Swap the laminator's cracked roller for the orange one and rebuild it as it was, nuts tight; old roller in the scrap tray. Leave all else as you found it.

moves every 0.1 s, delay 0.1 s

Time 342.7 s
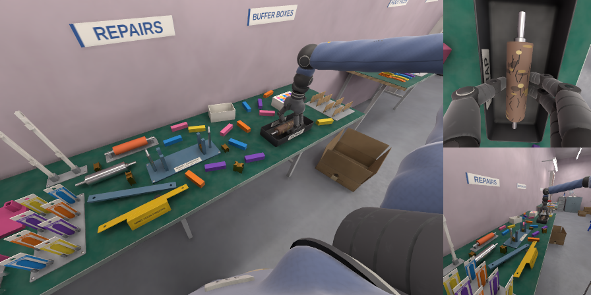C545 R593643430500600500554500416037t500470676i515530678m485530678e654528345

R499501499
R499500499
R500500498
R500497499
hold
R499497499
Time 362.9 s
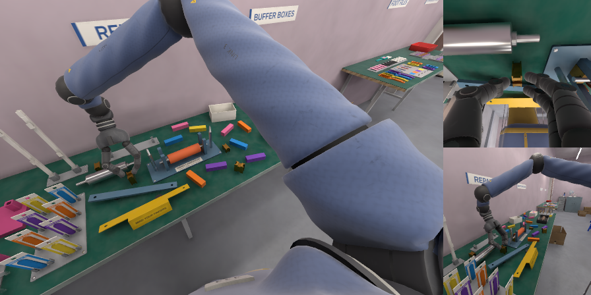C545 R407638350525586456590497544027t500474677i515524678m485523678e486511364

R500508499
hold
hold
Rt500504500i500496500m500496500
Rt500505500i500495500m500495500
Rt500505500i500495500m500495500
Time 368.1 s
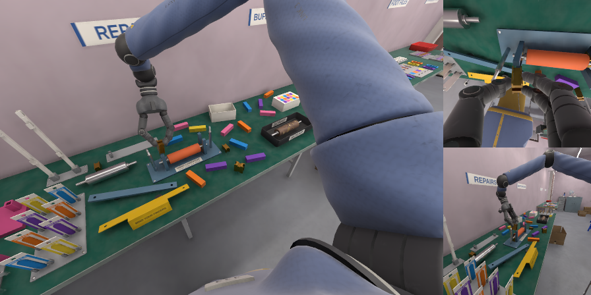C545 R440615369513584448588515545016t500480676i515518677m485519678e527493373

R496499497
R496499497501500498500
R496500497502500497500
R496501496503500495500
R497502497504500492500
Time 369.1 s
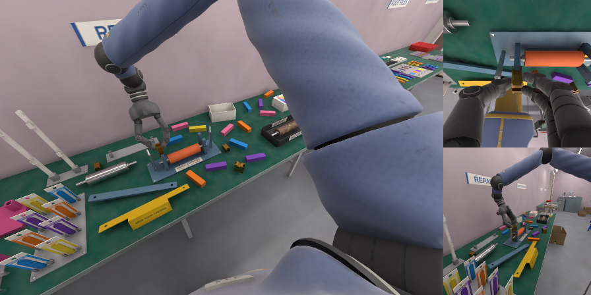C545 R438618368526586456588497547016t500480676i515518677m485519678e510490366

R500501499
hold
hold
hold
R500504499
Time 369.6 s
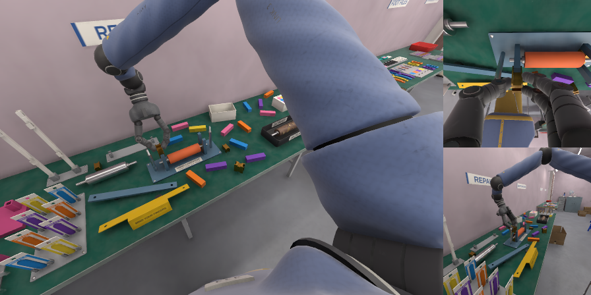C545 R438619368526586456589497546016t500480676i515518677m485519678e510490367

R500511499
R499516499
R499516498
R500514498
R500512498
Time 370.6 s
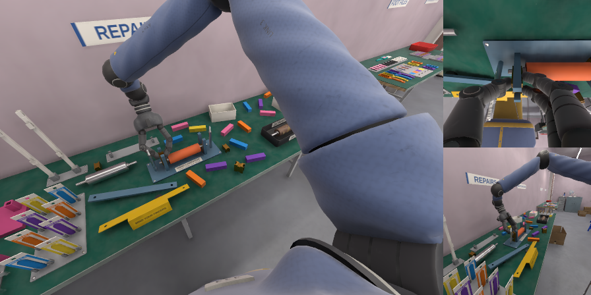C545 R438630368526586455589497546016t500480676i515518677m485519678e509498370

hold
Rt500508497i500494498m500492497
Rt500500499i500499500m500500501
Rt500499500i500501500m500501500
Rt500498500i500503500m500503500
Rt500498500
hold
Ri500501500
Rt500499500i500502500
Rt500499500m500501500
hold
Rt500499500i500501500
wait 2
R500489499
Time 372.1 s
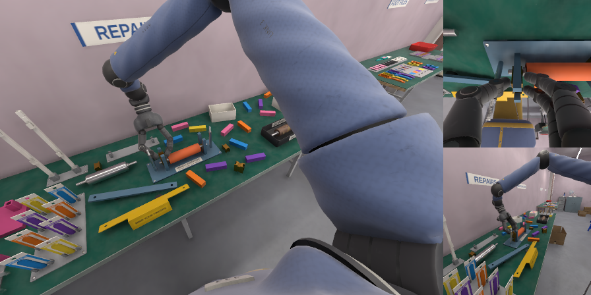C545 R438630368526586455589497546026t500475676i515523678m485524678e509498370

R500478499
R500469499
R500465498500500499500
R502463498501502498500
R506464498502505496500t500499500i500501500
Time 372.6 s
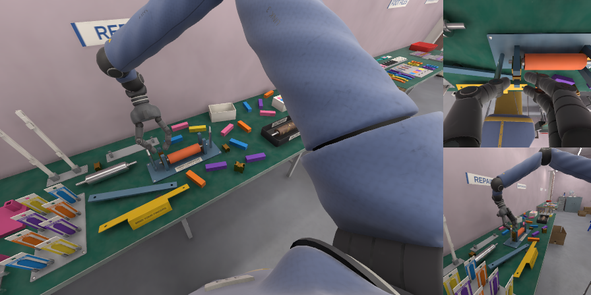C545 R438617368526586456589497546026t500475676i515523678m485524678e511488365

R517472498505511492500
R527481497508518488500
R539492496512527484500
R548501495516534480500
R552506494518537479500
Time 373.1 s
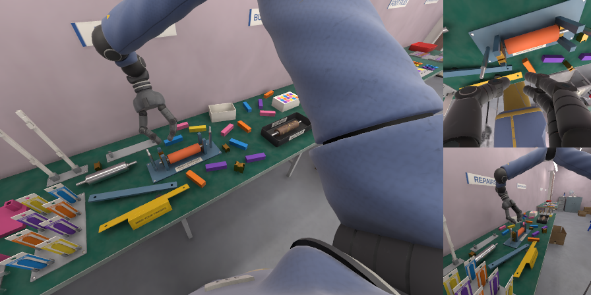C545 R452607367529587460596474513027t500474676i515524678m485524678e526483368

R553507494519538479500
R553508494519538479500
R553507494520538480500
R553507494521537481500e536505506
R552506495521536482500e528490496
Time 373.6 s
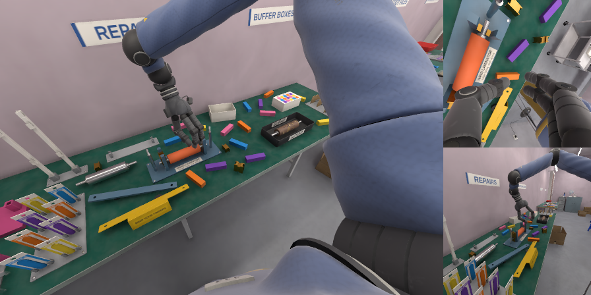C545 R480612365536588468564452439027t500474676i515524678m485524678e549487373

R552506494521537483500e527488494
R553506494523538483500e532496498
R553509495523538484500e527491494
R551512495522536486500e514477485
R540516495519529489500e507484490
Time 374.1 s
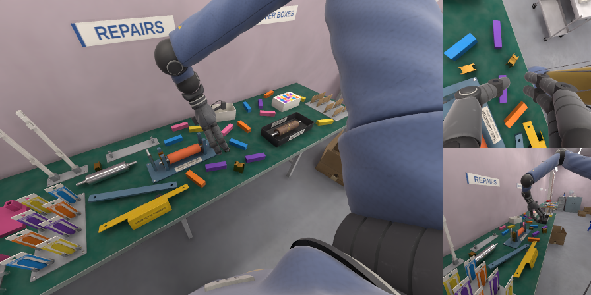C545 R508617363543587477495476403027t500474676i515524678m485524678e562479369

R528522495514521492500e506505503
R517526497508513495500e504518511
R508523499504506498500
R502513499502502499500
R500504498
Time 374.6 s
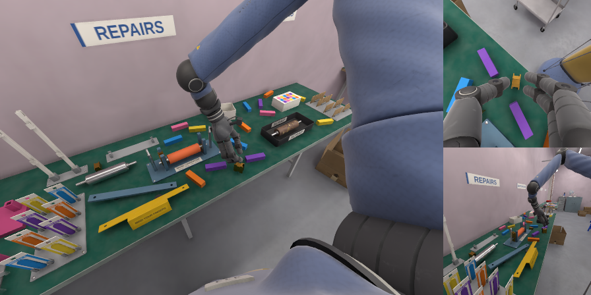C545 R520628362546587480467496406027t500474676i515524678m485524678e564484371

hold
hold
hold
hold
hold
R499500499
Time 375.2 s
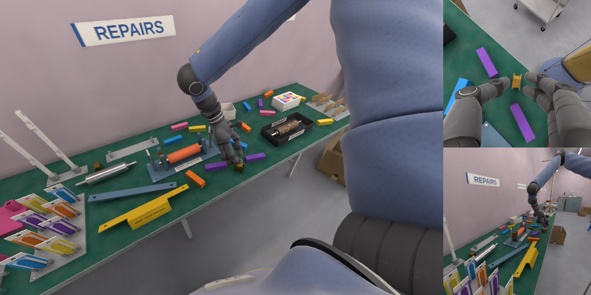C545 R520629362546586480467496406027t500474676i515524678m485524678e564484371

R499506499500499500500
R499513499500498500500
R499517499
R499518498
R499516498
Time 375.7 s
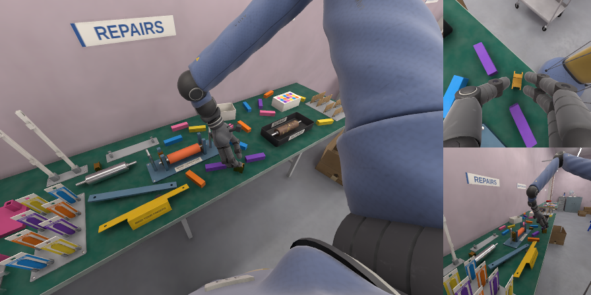C545 R520636362547586481468496405027t500474676i515524678m485524678e561489374

R499514498e493509505
R499508499e495506503
hold
R500499499
Rt500504500i500497500m500496500
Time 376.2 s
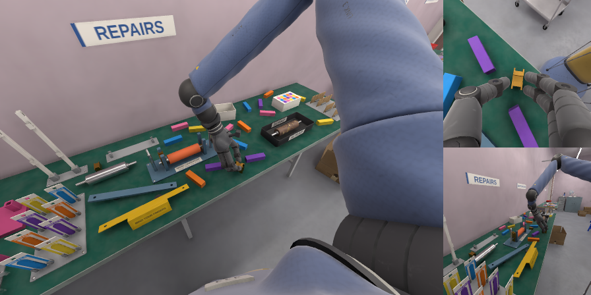C545 R520640362547586481468496405027t500474676i515524678m485524678e560492376

Ri500496500m500495500
Rt500504500m500495500
Rt500504500i500501500m500495500
Rt500504500i500501500m500496500
Rt500503499i500497499m500497499
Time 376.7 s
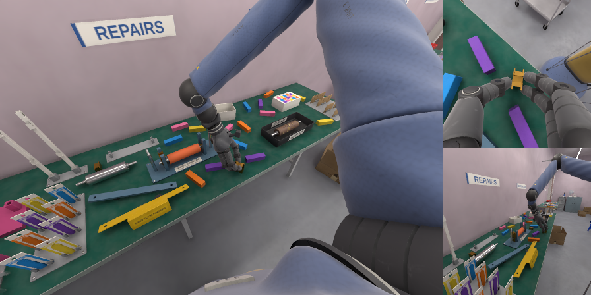C545 R520640362547586481468496405019t500479677i515523678m485518679e560492376

Rt500509496i500491498m500493497
Rt500515493i500487496m500488495
Rt500516493i500488496m500487495
Rt500516494i500488496m500486495
hold
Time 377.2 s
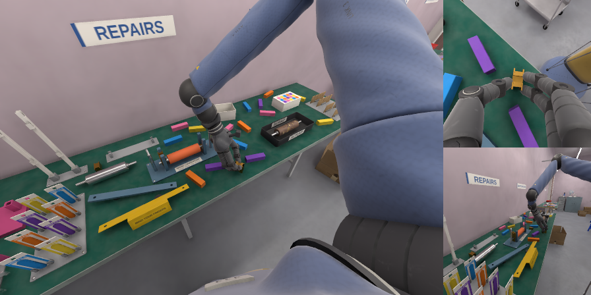C545 R520640362547586481468496405016t500481676i515520678m485518678e560492376

hold
R499488499
R498476500
R494463503501502499500
R487455507502505499500e500475486
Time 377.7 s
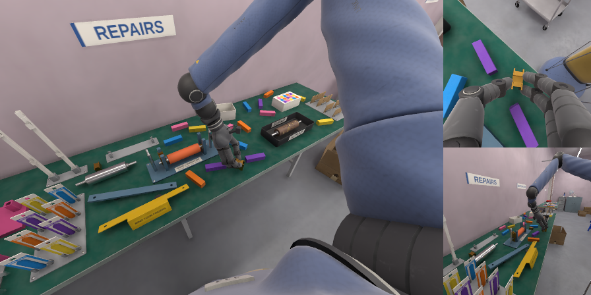C545 R519632363546586481467497406016t500481676i515520678m485517678e562486373

R475454516503510498500e489475486
R463457524503514498500e478482490
R453463531504518497500e466492495
R448468535505521496500e457498498
R447472535505522495500e450502498
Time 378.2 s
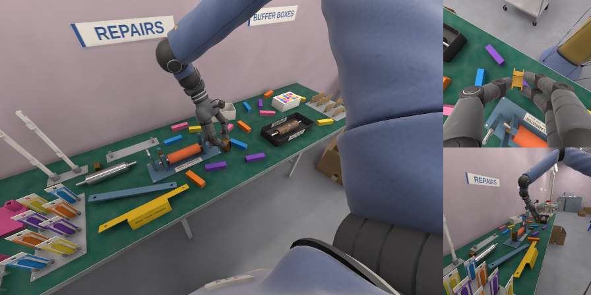C545 R499612376544586474443504418016t500481676i515520678m485518678e549478368

R449474533504521495500e446503496
R456481528504518496500e445498490
R465490522503514496500e446495485
R476503515503509497500e455499489
R484515509502506498500e467506495
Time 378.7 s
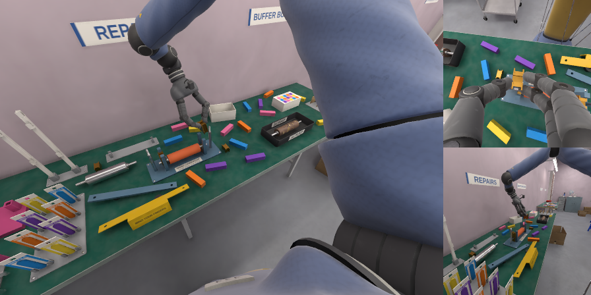C545 R478605390541585466422513439016t500481676i515520678m485518678e524476362

R493520505e480508499
R498519501501501500500e490509503
R499511499e497507504
Re499505503
hold
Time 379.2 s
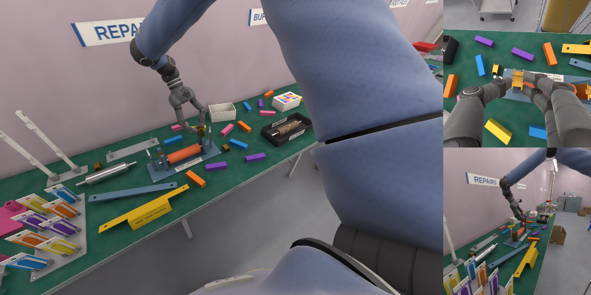C545 R476613391541585466420514441016t500481676i515520678m485518678e519479363

hold
hold
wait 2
R499499498500501500500
R499501497501502501500
R499502498502502501500
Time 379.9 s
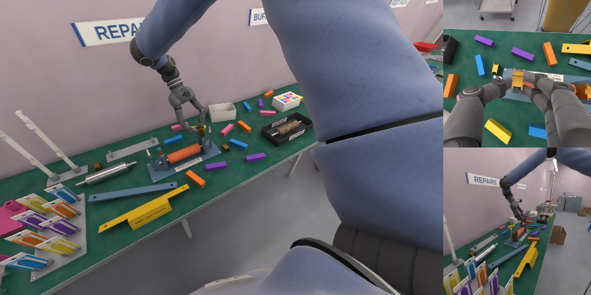C545 R476613391540585466420514442016t500481676i515520678m485518678e520479364

R500502499
R500501499500501500500
R502500500
R503499501500500501500
R503500501499500502500
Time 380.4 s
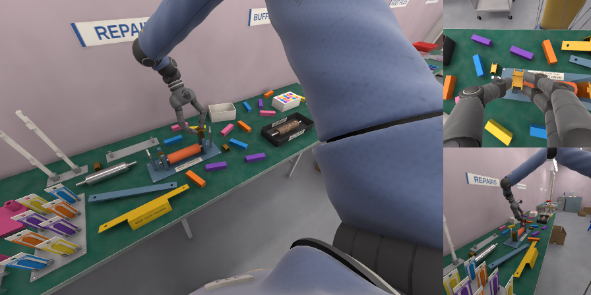C545 R477615391539586466419514444016t500481676i515520678m485518678e523480365

R503501501497500505500
R503502501496500507500
R504503501495500508500
R503503500495500508500
R502503500496500506500
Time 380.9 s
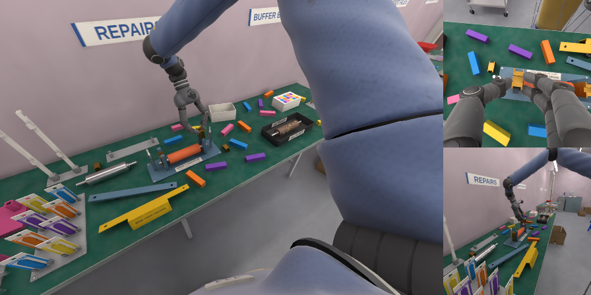C545 R478616392529587460418502443016t500481676i515520678m485518678e534483369

R501503499
R499503499
hold
hold
hold
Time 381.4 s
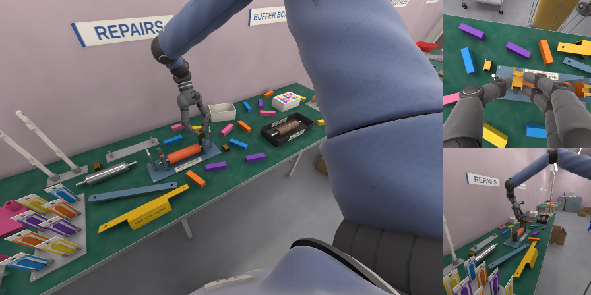C545 R478618392526587458418497443016t500481676i515520678m485518678e536485370

R500505498e502511506
R500511498e505521512
R500516499e503522512
R499516499e499517508
R499514498e497513506
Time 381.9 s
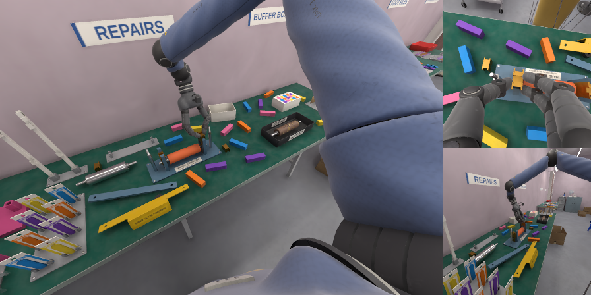C545 R478624392526587458418497443016t500481676i515520678m485518678e538492374

R499511498e497511505
R500509498e498509504
R500507498e498508503
R500503498e498505502
Re498503501
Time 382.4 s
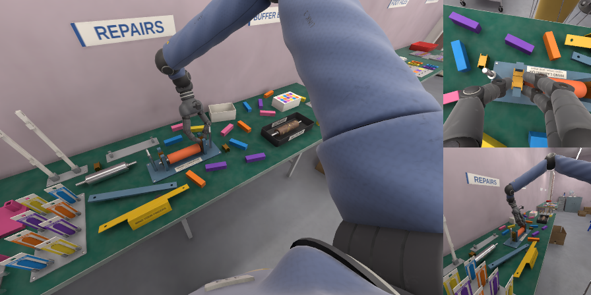C545 R478630392526587458418497443016t500481676i515520678m485518678e538495376

hold
hold
R500498499
hold
hold
hold
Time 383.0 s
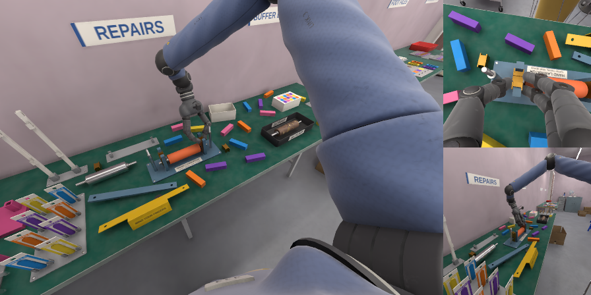C545 R478630393526587458418497443016t500481676i515520678m485518678e538495376

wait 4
Rt500511496i500491497m500490496
R499499498t500503499i500497499m500497499
Rt500499500i500501500m500501500
Rt500498500i500503500m500502500
Rt500497500i500504500m500503500
hold
Ri500501500m500502500
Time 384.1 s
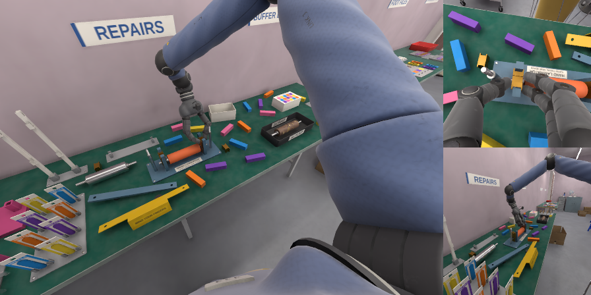C545 R478630392526587458418497443022t500477676i515523678m485520678e537495376

Ri500499500m500503500
Rt500499500i500499500
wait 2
R500497499
R500488499
R500478499
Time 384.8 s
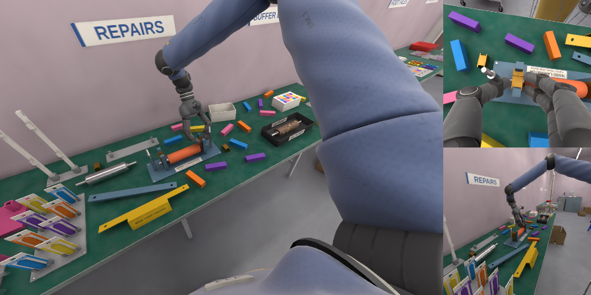C545 R478628392526587458418497443026t500475676i515523678m485523678e538494375

R499469498
R499465498
R496462498500499501500
R492463496500497502500t500495500i500505500m500504500e494478487
R483470492500494504500t500487500i500513500m500513500e490481487
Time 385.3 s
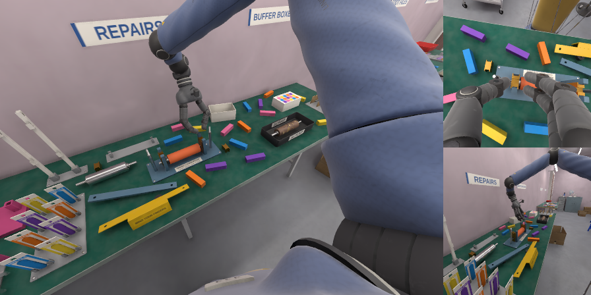C545 R477611392525588459419496441027t500474676i515524678m485524678e539483370

R472478487500489506500t500487500i500513500m500513500
R459490482501484509500
R448498478502479512500
R440503474502476514500e478500496
R436503472502474515500e473500494
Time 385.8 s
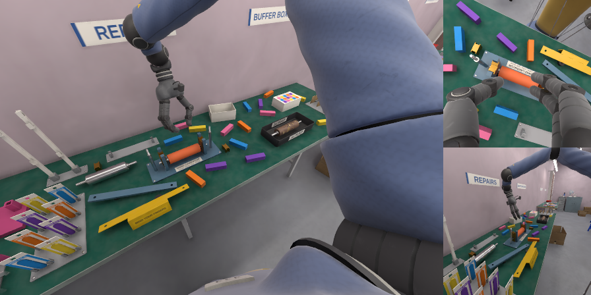C545 R454606383521592468443485419053t500462677i515537678m485537678e530478365

R433502471503473515500e469500492
R433503471504473514500e466500490
R434503471505472513500
R433503471505471512500
R434503471505471512500
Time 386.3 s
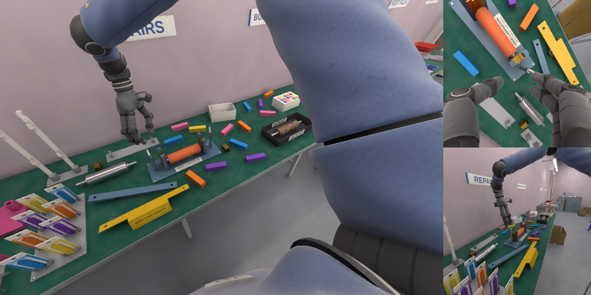C545 R420609369512598483494483402053t500461677i515537678m485537678e510477358

R433504471506472511500e457500479
R436508473507473510500e454501476
R440513474507474508500e454505477
R451523479506478506500e461516486
R462533483504483505500e470530501
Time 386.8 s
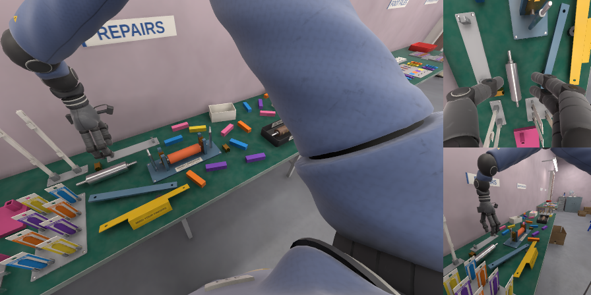C545 R389615357504600497541495409053t500461677i515537678m485537678e487478347

R476539489503489504500e479535510
R486538494502494503500e486536515
R494532497e493535517
R498523498501499501500e497527514
R500511499
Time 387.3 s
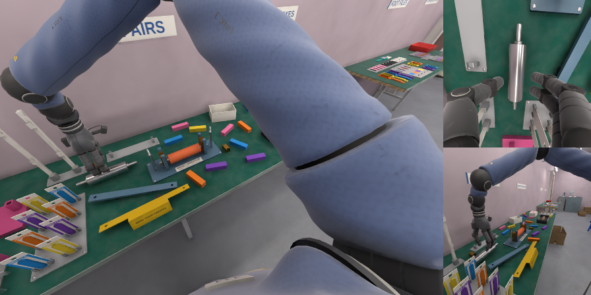C545 R381633354500600499552499414053t500461677i515537678m485537678e480494352

hold
hold
hold
hold
hold
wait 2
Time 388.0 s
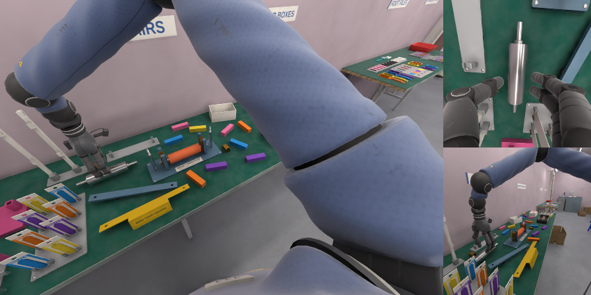C545 R381634354500600500552500414053t500461677i515537678m485537678e480495352

hold
hold
R501499499
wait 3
R500507500
R500515500
R499521500
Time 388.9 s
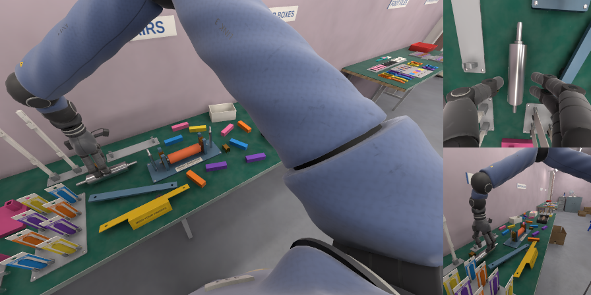C545 R382636354500600500552500414053t500461677i515537678m485537678e479497353

R499520500e496523509
R500518499e499527513
R501516498e499524511
R501510499
hold
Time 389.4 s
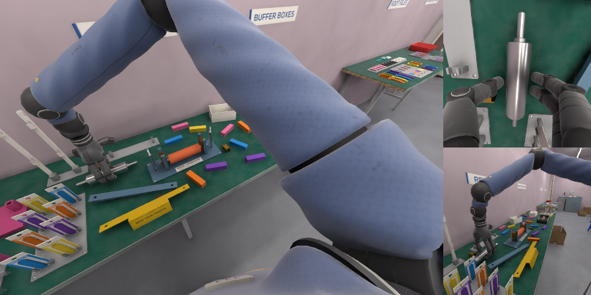C545 R381646354500600500552500414053t500461677i515537678m485537678e478507357

hold
Rt500504500i500496500m500495500
Rt500512500i500488500m500488500
Rt500505500i500497500m500497500
Rt500508498i500494499m500494498
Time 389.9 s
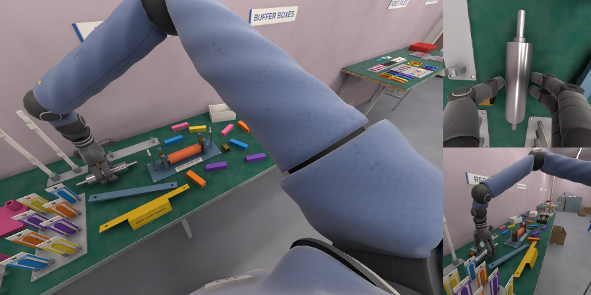C545 R381647354500600500552500414040t500468677i515531678m485531678e479507357

Rt500516495i500489497m500488496
Rt500526490i500480494m500479493
Rt500527489i500480493m500479493
Rt500528489i500478493m500477493
hold
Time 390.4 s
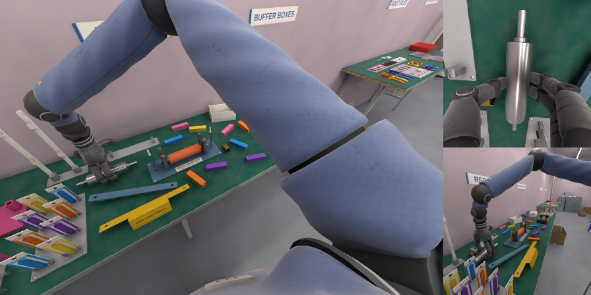C545 R382647354500600500552500414036t500471676i515529677m485529677e479507357

Rt500527490
Rm500478493
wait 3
R500497499
hold
hold
R500486499
R500473499
R501456500
R505444500
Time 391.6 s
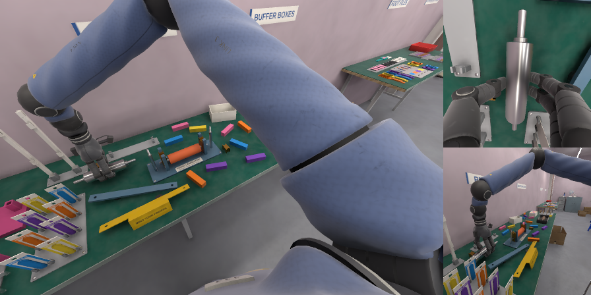C545 R382638354500600500552500414036t500471676i515529677m485529678e481502356

R514438504e522463495
R525440507e531462498
R540450512499500500500e544467506
R552460515e554472512
R562471519499500501500e562478516
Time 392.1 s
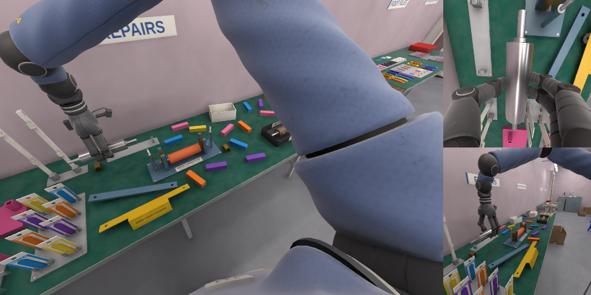C545 R398611359499600500552500414036t500471676i515529677m485529678e501482358

R567478520e566482517
R569482521499500500500e567486515
R569482520499500500500e567488511
R569483520499500500500e567490507
R566485519499500500500e565492504
